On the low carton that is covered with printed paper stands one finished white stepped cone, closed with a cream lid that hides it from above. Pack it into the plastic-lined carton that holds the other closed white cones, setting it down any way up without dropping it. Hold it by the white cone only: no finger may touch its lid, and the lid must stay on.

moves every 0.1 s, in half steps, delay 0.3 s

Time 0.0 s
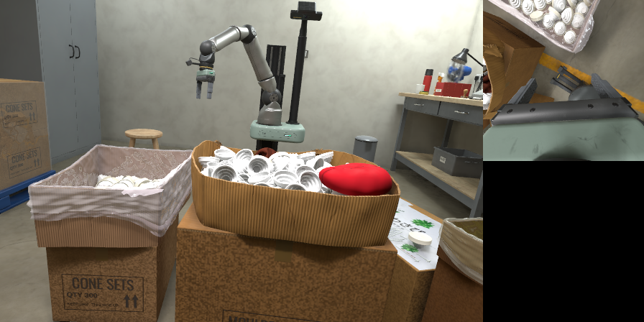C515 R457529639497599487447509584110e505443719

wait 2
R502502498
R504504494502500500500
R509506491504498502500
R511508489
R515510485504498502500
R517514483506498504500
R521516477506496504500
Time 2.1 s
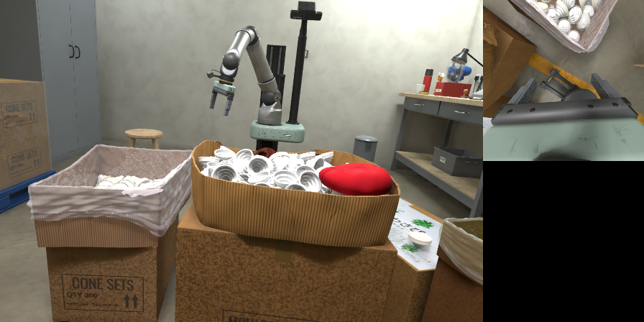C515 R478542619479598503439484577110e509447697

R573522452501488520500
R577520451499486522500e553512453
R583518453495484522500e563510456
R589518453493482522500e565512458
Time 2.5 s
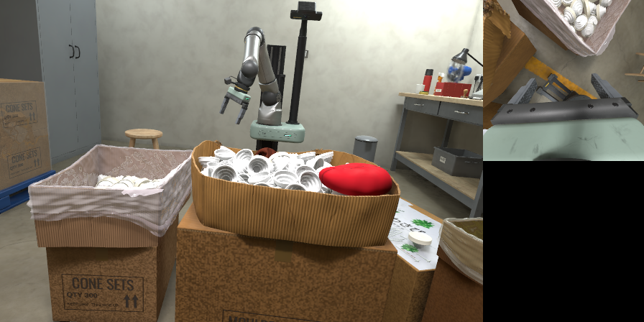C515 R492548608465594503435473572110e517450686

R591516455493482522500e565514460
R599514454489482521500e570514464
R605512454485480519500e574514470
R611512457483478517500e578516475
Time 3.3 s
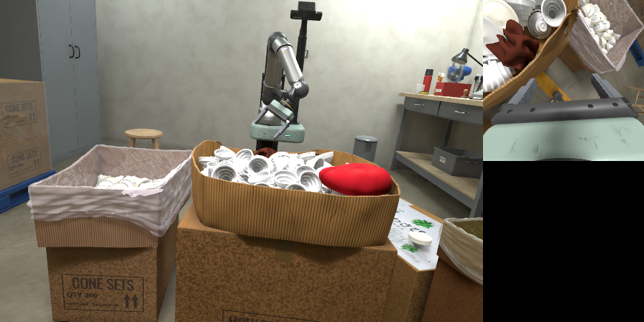C515 R533555588440577479429460558110e545456669

R656512469472466498500e584516505
R662512478474466496500e584518509
R665512488476466493500e581518513
R664510500479464491500e579514521
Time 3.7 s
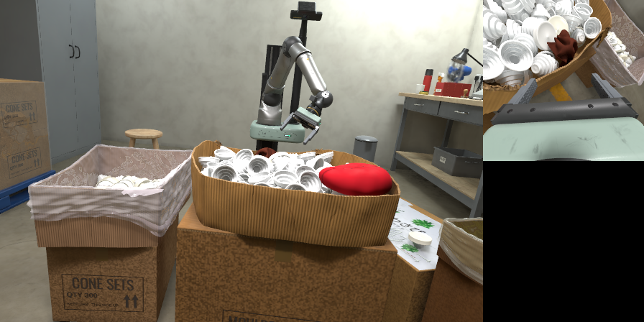C515 R564557578443567453420466549110e564460667

R664512512483464491500e577516527
R659512524485466489500e572516530
R654512533487466487500e568514532
R648512541491466489500e564514536
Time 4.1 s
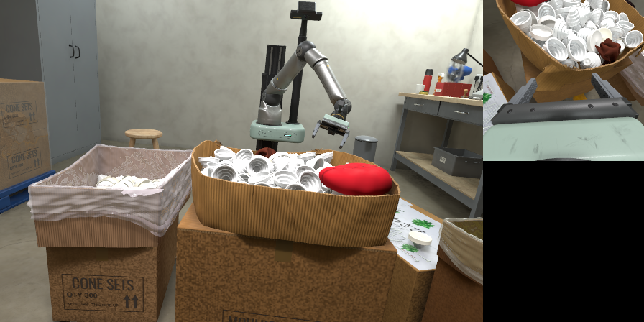C515 R600560576462558428408477531110e582464670

R637512548493470490500e558514538
R627514554495472490500e552514537
R619512557494472492500e548512537
R607512557496472492500e544510539
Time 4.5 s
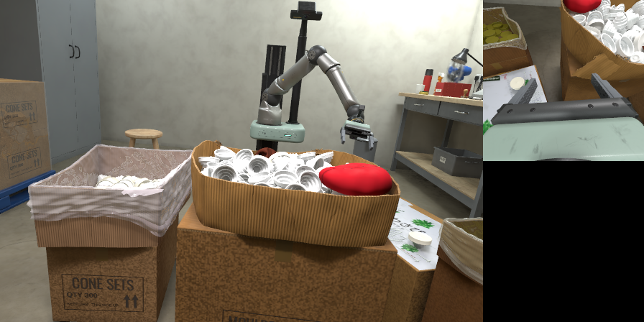C515 R635563582487553416401487508110e598467677

R597512558498476492500e538510536
R585512557498478494500e534510534
R575510555500480494500e530508532
R563508548500484496500e524508528
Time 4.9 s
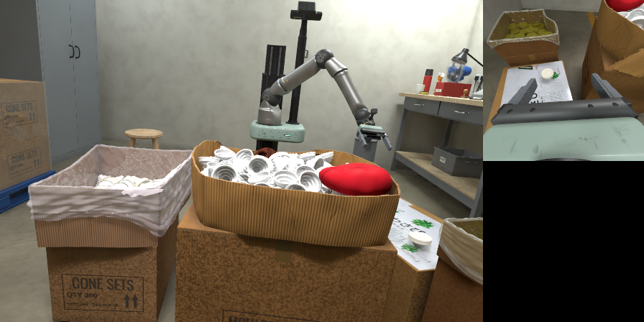C515 R661565595508550414401494487110e609470685

R553508543500486496500e520508525
R544508537500488498500e517506521
R532506528500490498500e511504515
R523504521500492498500e507502510
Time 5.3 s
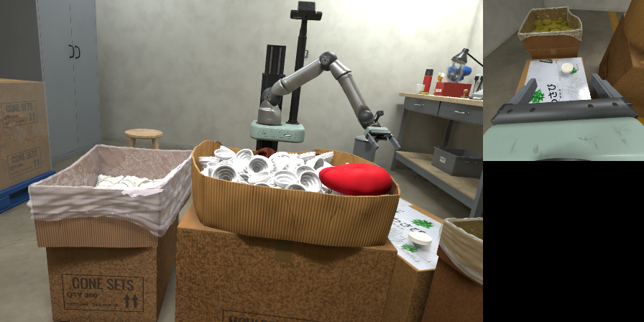C515 R678568607523549416404498473110e615472692

R513502513e506500508
R508500506
hold
hold
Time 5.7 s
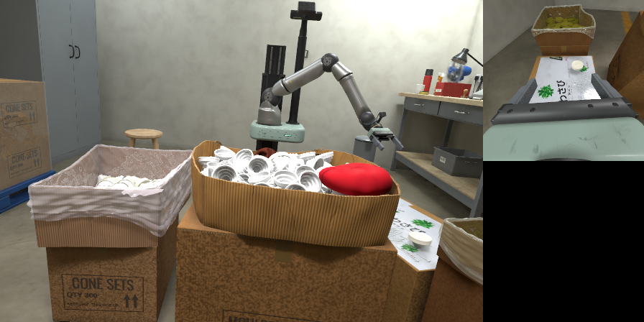C515 R686569613530548418406500465110e618473696

B502500500
B509500500
B521500500
B534500500
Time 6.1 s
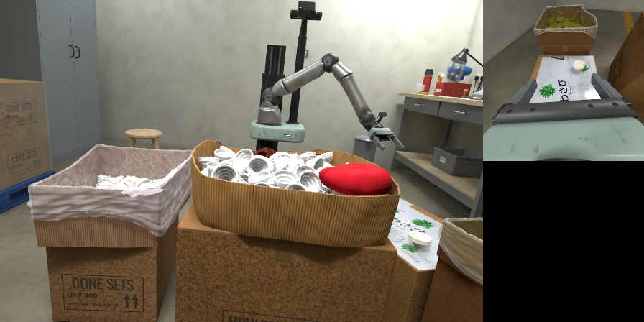C515 R687569614531548418406500465110e619473696

B546499500
B554499500
B559500501
B562500501
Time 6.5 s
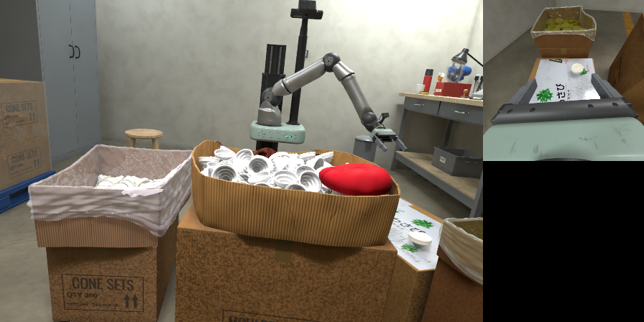C515 R685569603531548418406500465110e618473688

B561499500
B556499500
B549500500
B540500500
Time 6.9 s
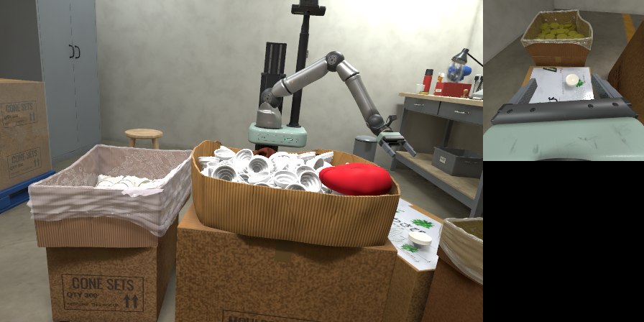C515 R683569577531548418406500465110e615473663

B529499500
B516499500
hold
hold
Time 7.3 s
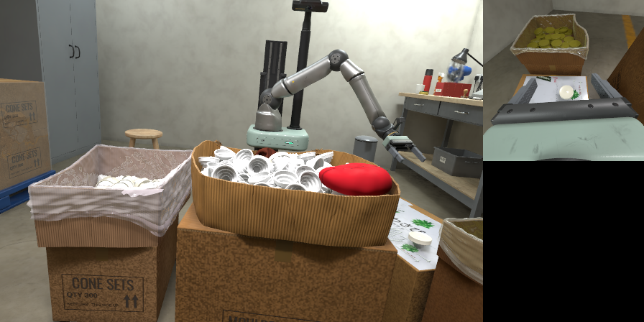C515 R680569557531548418406500465110e613473640

hold
hold
hold
hold
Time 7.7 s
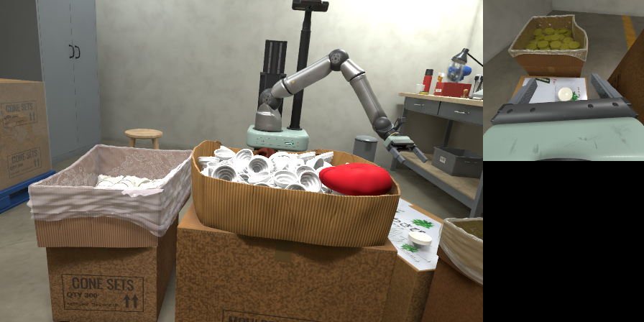C515 R680569555531548418406500465110e612473637

R500504500
R500512500e500512500
R500522500e500522500
R500530500e498532500
R500538500e500538500
R500546500e502544500
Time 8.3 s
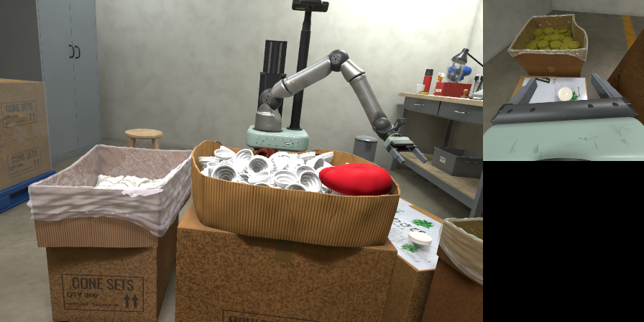C515 R680570555531548418406500465110e612474637

R500552500e504548498
R500548500e502546498
R500542500e500542498
R500538500e500538500
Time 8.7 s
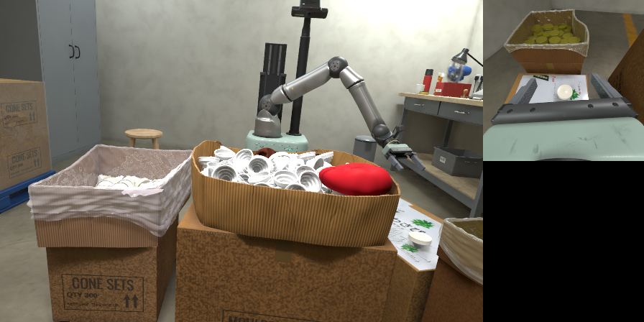C515 R680579555531548418406500465110e613483636

R500536500e500536502
R500538500e500538500
R500540500e500538500
R500538500e500538500
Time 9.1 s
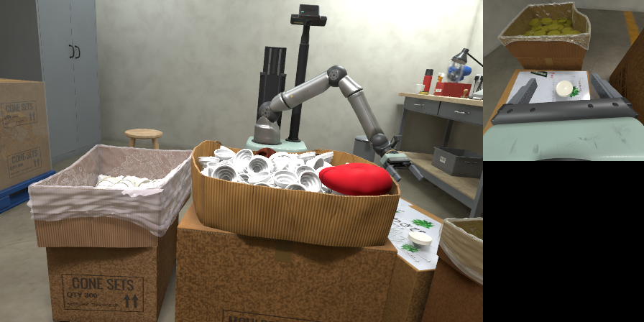C515 R680589554531548418406500465110e613492636

R500536500e498536500
R500540500e500540500
R500538500e500540500
R500540500e500540500
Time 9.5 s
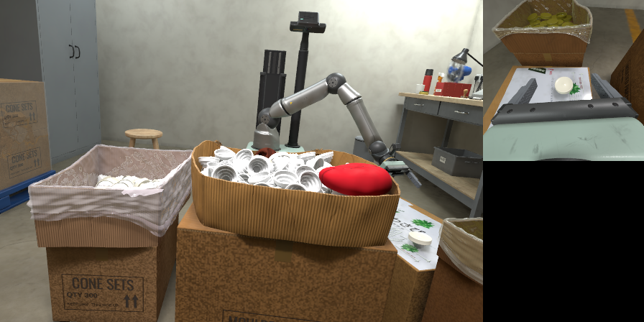C515 R680597555531548418406500465110e613501636

R500538500e500540500
R500542500e500540500
R500538500e500538500
R500538500e500538500
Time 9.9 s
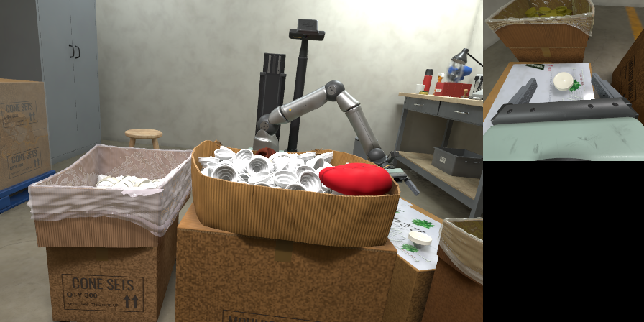C515 R680606554531548418406500465110e613510636

R500538500e500538500
R500538500e500538500
R500536500e500538500
R500536500e500538500
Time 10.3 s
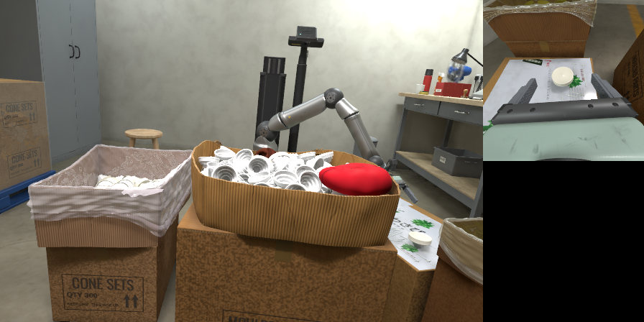C515 R680615554531548418406500465110e613518636

R500538500e500538500
R500538500e500538500
R500536500e500538500
R500532500e498534502
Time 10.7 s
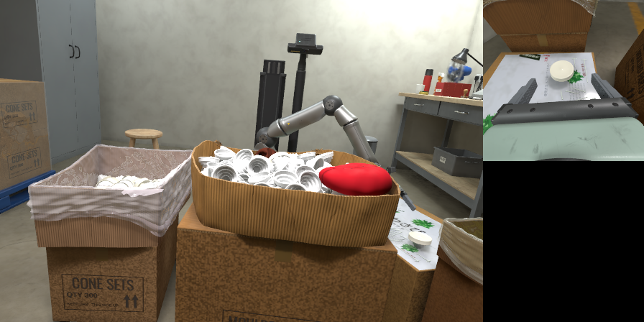C515 R680623554531548418406500465110e613527636

R500524500e496528504
R500514500e496518502
hold
hold
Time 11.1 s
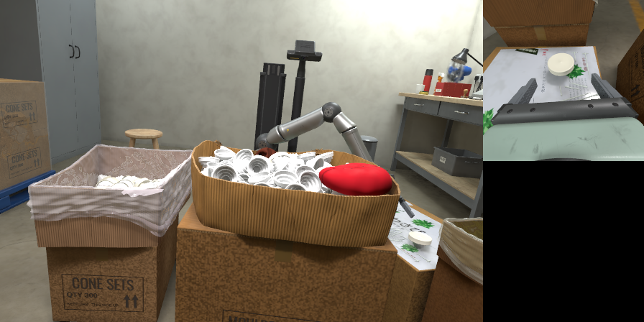C515 R680631554531548418406500465110e613535636

hold
hold
hold
R504514494500500500460
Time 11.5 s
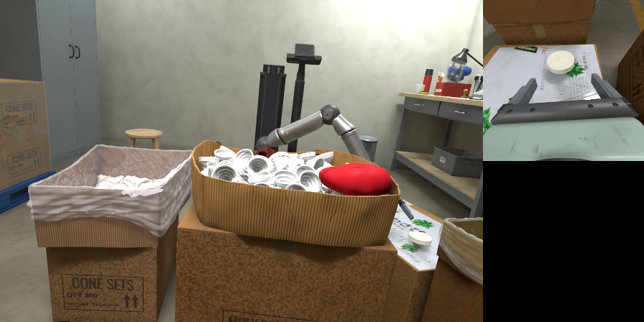C515 R680633554531548418406500465110e612537637

R509528485498500500460
R513540477496500498460
R518544471496500498479
R518544469496500498500
R518538469
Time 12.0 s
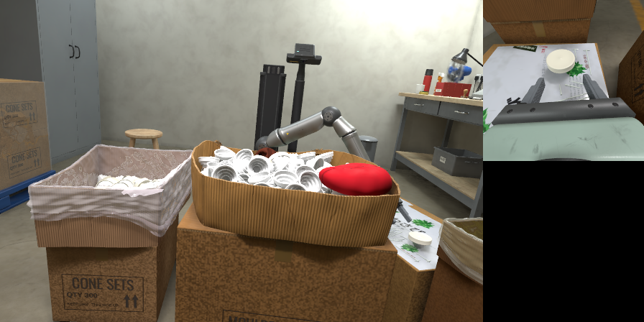C515 R681636553531548418406500465070e614540635

R516528471496500498500
R512520475
R507514480
R505510484498500500500
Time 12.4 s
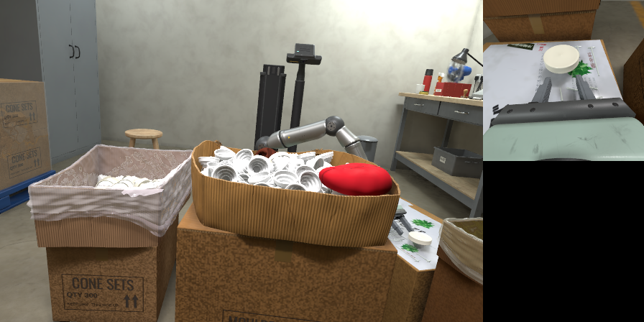C515 R685645546531545416406500465049e618551631

R504504492
hold
hold
hold
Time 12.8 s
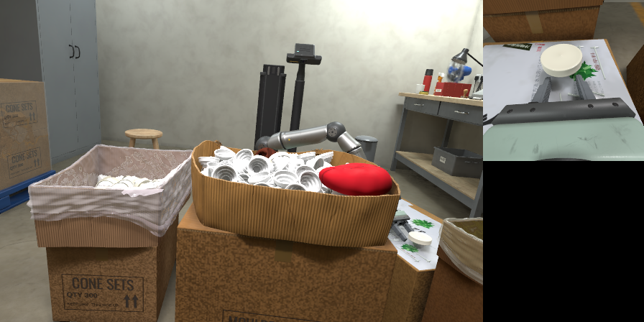C515 R687648541531543416406500465049e619557628

hold
R502500492500498500500
R505502484498498500500
R505502482
R505500486498500498500
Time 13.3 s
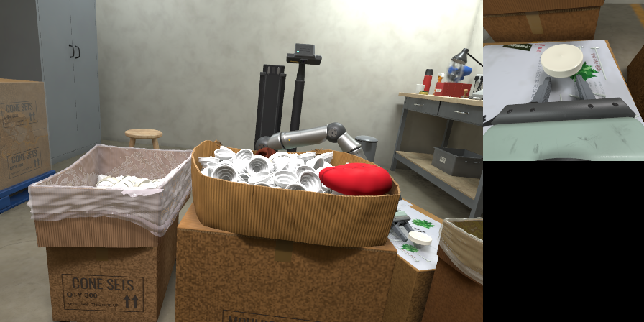C515 R687648541532543416406500465049e619557628

R505500490498500498500
R504502492
R502498494496500500500
R500494494492500498500
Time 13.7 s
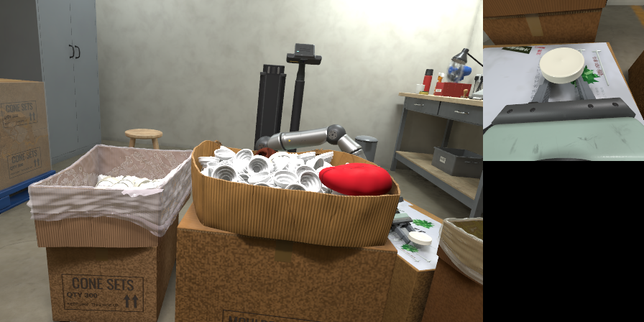C515 R688649538532542415407500464049e619559627

R502492496492500498500
R502494496492500498500
R502492496492500496500
R502492494492500496500
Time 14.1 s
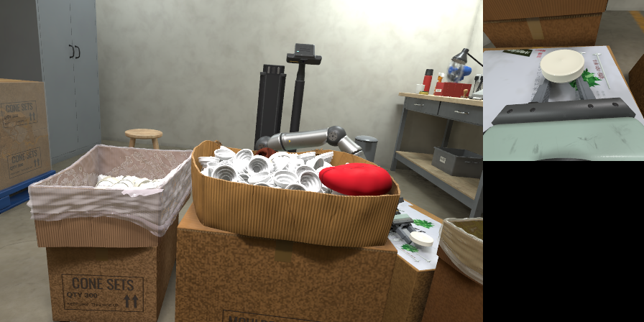C515 R689648536533538414407500464049e620561627

R504494492492500498500
R505496490494500498500
R503496490496500498500
R503494490496500500500
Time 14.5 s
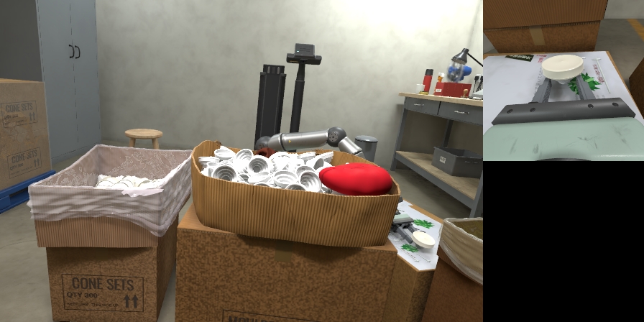C515 R689646535534532412407500464049e620562627

R505496490
R505496490
hold
hold
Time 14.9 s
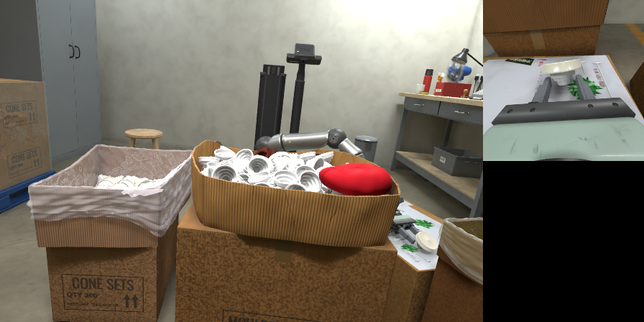C515 R690645533534529411407500464049e621564626

hold
hold
R500502500500498500512
R500506500504492502500
R500508498510486503500
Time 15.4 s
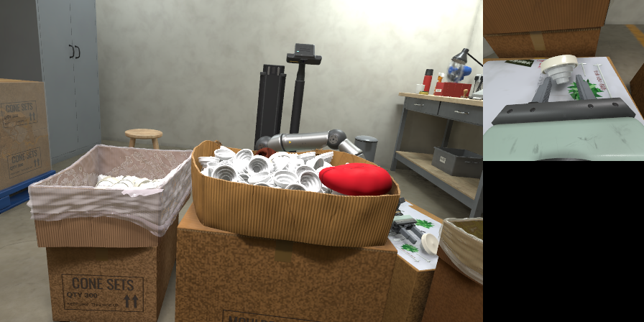C515 R691645532534529410407500464049e621565626

R500508498510484505500
R500510500510484505500
R500512500512484505500
R500508498512484505500
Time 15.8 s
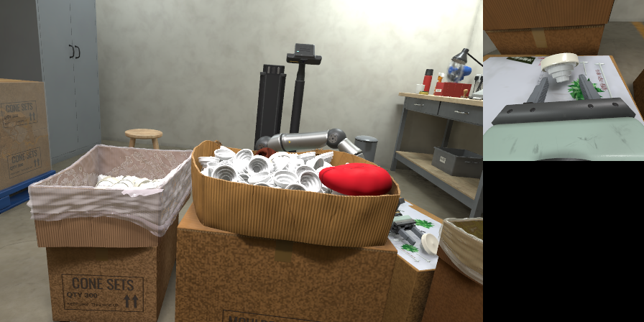C515 R691646532539532414409500459061e619563624

R504506492
R509504487502496500500
R513504483
R513500479
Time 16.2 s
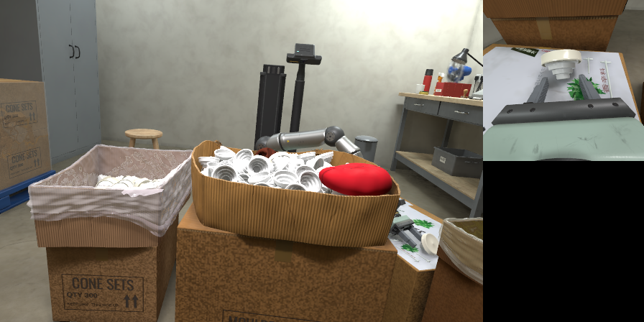C515 R691648532547540422414500448061e615560620

R513500483
R509500485
R507500488
R502500492498500500500
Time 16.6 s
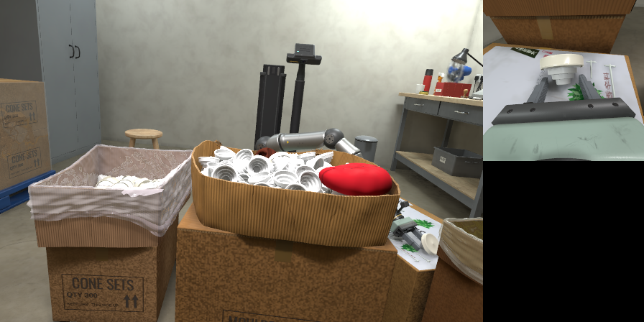C515 R693649528549541423415501447061e615563618

R502494496494500498500
R500490498488500493500
R500484500485500491500
R500480500481500489500
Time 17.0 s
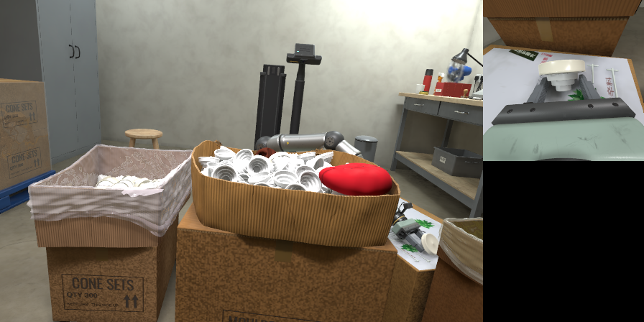C515 R695649525549541423415500447061e616566618

R502474502481500487500
R500470502483500487497
R500464502487500491496
R498464502492500496500
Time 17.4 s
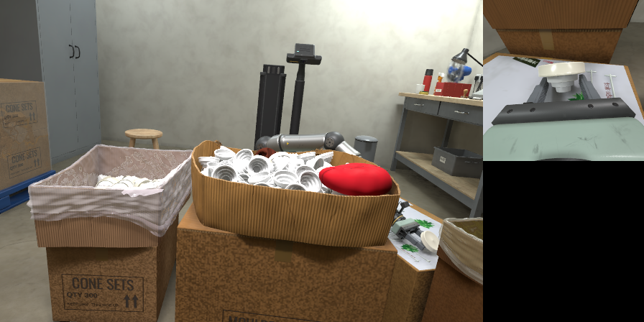C515 R695645525551529419415500447061e616567617

R498466502
R498470504
R498474504
R498480502
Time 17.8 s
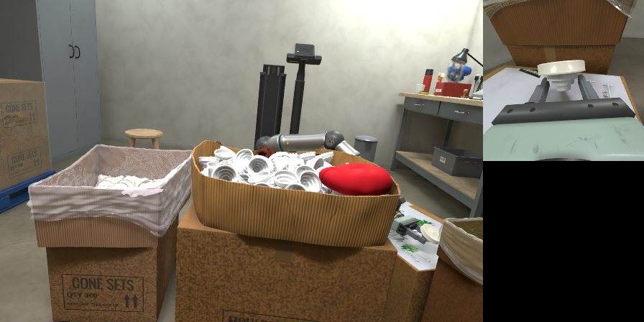C515 R695638526552517417415501447057e615565618

R500490500
hold
hold
hold
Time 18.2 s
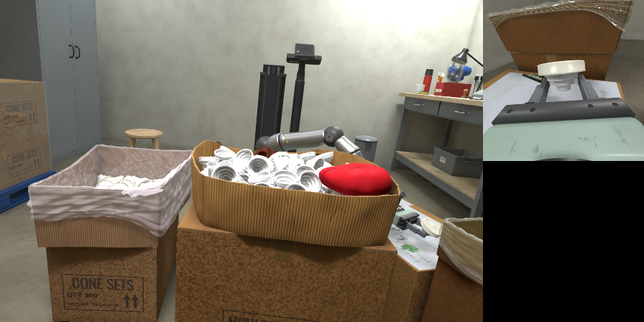C515 R694632526552517417415501447057e614560619

R500482500500500500503
R498462500
R496444500498502500500
R496432500
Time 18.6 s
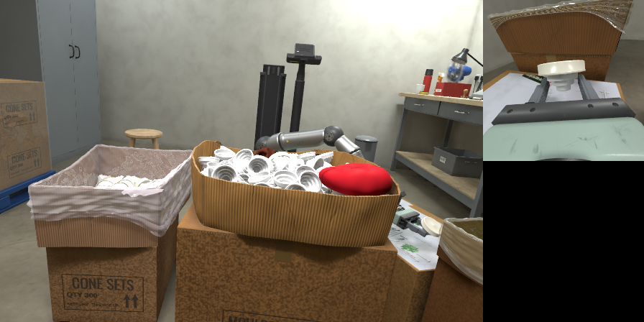C515 R694632526552517417415500447059e614560619

R494414500500502500500
R490402497500504500500
R488394499500504500500
R486392499500506500500
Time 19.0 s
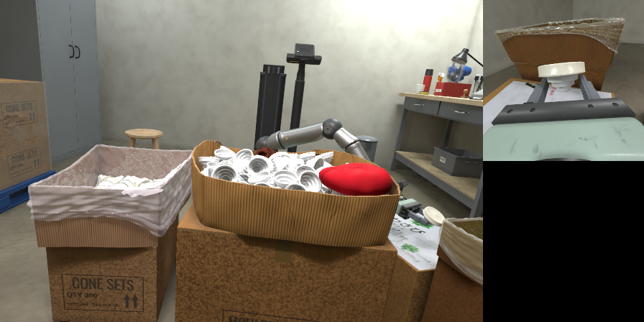C515 R693618526552516416415500448060e612552621

R482390499498506500500
R480394499498506500500
R472394496500508500500
R468396498500508500500
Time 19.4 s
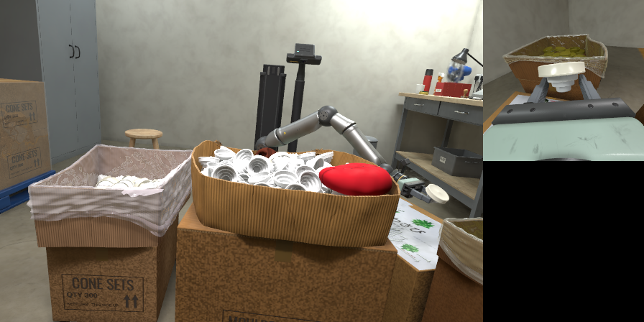C515 R691595526548516414413500451060e607538627

R460396496500510500500
R454400493500512500500
R446404495500512500500
R436412494500514500500
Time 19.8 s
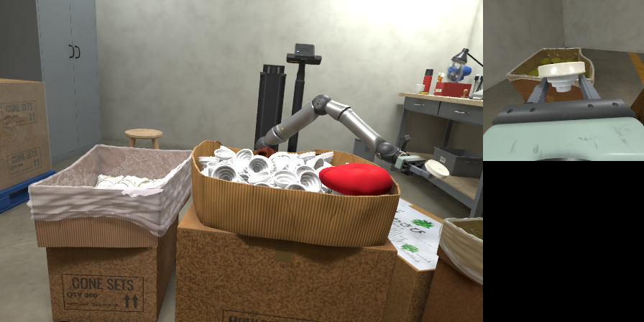C515 R684572526544516411410500456060e600526634

R422422491500518500500
R412436493500520500500e462464530
R400452492500520500500e460466528
R392468489502522500500
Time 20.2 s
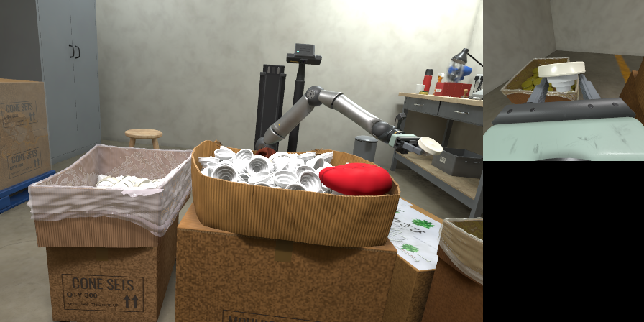C515 R671551524534516407406500465060e593516641

R386482489502524500500
R384494489502524500500
R384498489502524500500
R386496491502524500500
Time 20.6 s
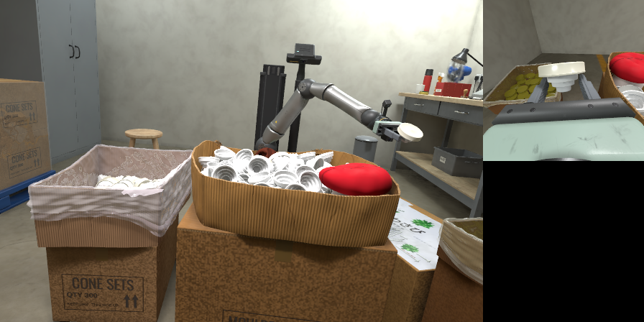C515 R648541522519516403402500481060e584509646

R386496493502524500500
R384498493502524500500
R384498495502524500500
R386498495502524500500
